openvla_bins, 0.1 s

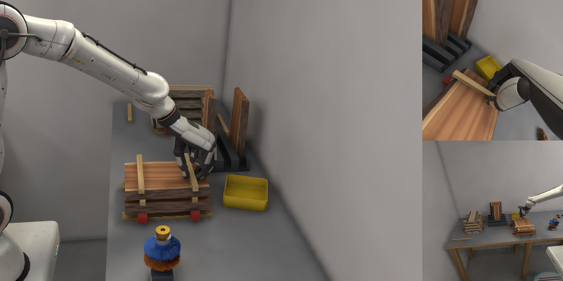R -54 93 1222, -8 90 43, 98 -2 22, 12, tips 20 47 177, 34 81 178, 9 81 179, -14 61 79, -31 60 73. Base. Camera 741, 8 -89 -44

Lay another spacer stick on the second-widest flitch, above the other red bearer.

128 128 128 128 128 128 27 128 128 128 128 129 128 128 128 128 128 128 128 128 128 128 128 128 128
